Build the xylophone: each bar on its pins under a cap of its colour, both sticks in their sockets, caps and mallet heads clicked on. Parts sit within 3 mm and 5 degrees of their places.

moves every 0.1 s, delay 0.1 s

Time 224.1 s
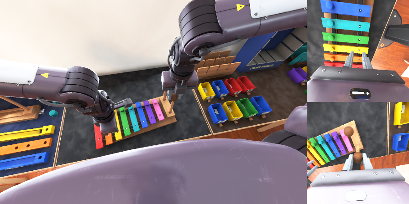C560 R516604316500600499600500506029e585509304 L453626293500600500532500405026e391520280

R500509498
R500506499
R500505499
R500506499
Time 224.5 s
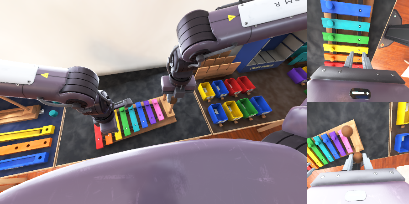C560 R516608316500600499600500506029e584511305 L453626293500600500532500405026e391520280

R500506499
R500504499
hold
hold
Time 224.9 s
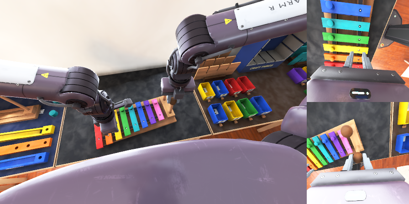C560 R516610316500600500600500506029e584512306 L453626293500600500532500405026e391520280

R501509499
R501515499
R501515498e495504505
R501510499500500500515
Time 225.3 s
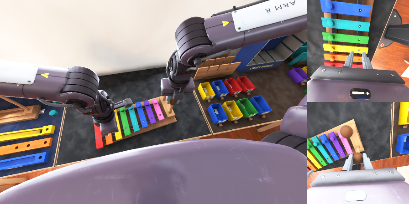C560 R516612316500600500600500505029e583513307 L453626293500600500532500405026e391520280

R501502499
R501498498
R501497498
hold
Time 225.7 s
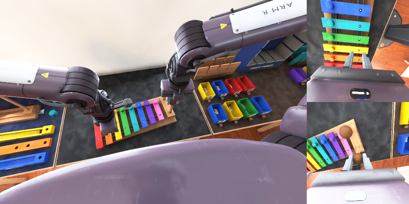C560 R516613316500600500600500505034e583512307 L453626293500600500532500405026e391520280

hold
hold
hold
hold
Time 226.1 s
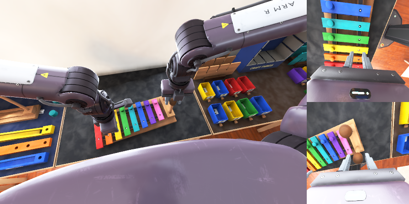C560 R516612316500600500600500505044e583512307 L453626293500600500532500405026e391520280

R500492499 L500495499
R500483499 L500489499
R500471499 L500478498
R500459499 L500471498500500500514
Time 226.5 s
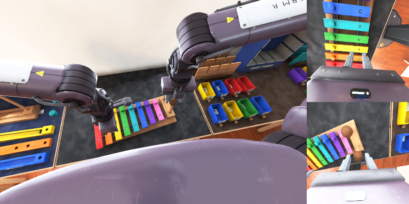C560 R516607316500600500600500505044e584511305 L453623293500600500532500405026e390519279

R500454498e504481484 L500476499
R500456498e501477481 L500485499
R500467499e498478482 L500493499
R499480500e497486489
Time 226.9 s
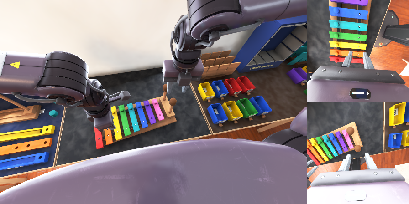C560 R516588316500600500600500505044e587503298 L453614293500600500532500405039e389514275

R500491500
hold
hold
hold
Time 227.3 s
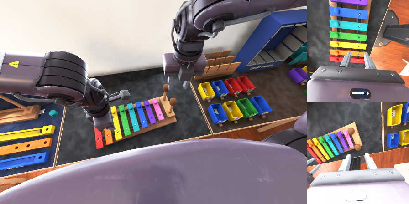C560 R516585316500600500600500505044e586499294 L453614293500600499532499405040e389514274

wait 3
L499499499
R500499499
hold
L500500499
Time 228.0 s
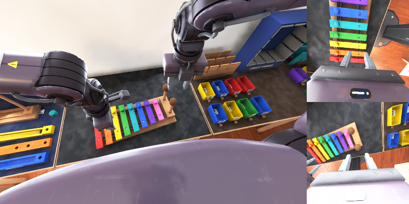C560 R516585316500600500600500505044e587499294 L453614293500600500532499405040e388514274

hold
hold
hold
hold
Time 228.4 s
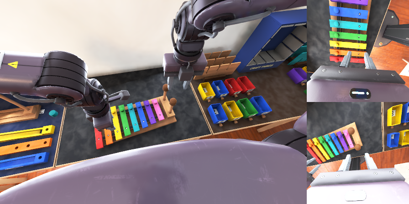C560 R516585316500600500600500505044e587499294 L453614293500600500532499405040e388514274

hold
hold
hold
hold
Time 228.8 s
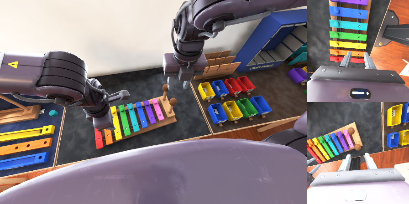C560 R516585316500600500600500505044e587499294 L453614293500600500532499405040e388514274

done
